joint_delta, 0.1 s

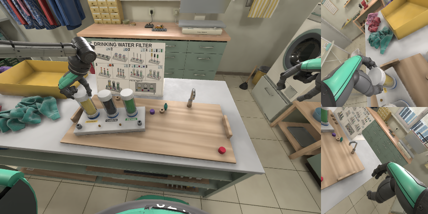R joints 84 89 -71 107 102 -63 -14, 458 -376 1131, 2 1 -100, 86 50 2, 44, tips 15 17 124, 24 76 125, 7 76 126, -10 40 66, -21 39 60. L joints 120 57 -131 98 78 -99 139, 458 411 1034, 1 0 -100, 24 -97 0, 52, tips 16 -13 125, 24 -80 125, 6 -80 125, -10 -41 58, -22 -40 52. Torso joints 337. Base. Head 7 45. Camera 98 11 1393, 67 9 -73, 12 -99 0

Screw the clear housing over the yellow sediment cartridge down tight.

R500500500501500500500501t500499500m500500500r500500500l500499500 L500499500501500499502502t499501500i500498500m500498500r500500500l500501501 B500500500
